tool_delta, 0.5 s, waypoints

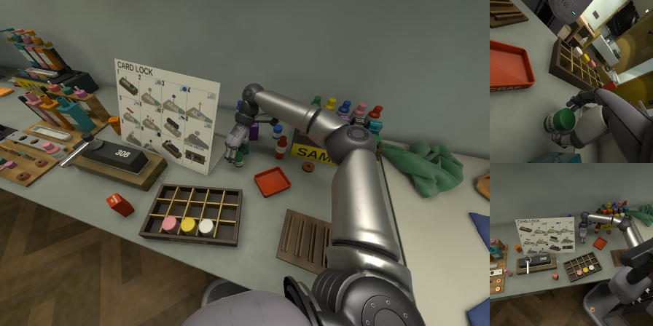R -23 442 381, 0 100 0, -62 0 -78, 47, tips 12 9 104, 20 69 105, 6 69 105, -8 34 55. Base. Head -13 52. Camera 492, 0 78 62, 100 0 0

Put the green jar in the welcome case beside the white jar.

R500500501500500500487t500507500i500493500m500493500r500500500 B500500500
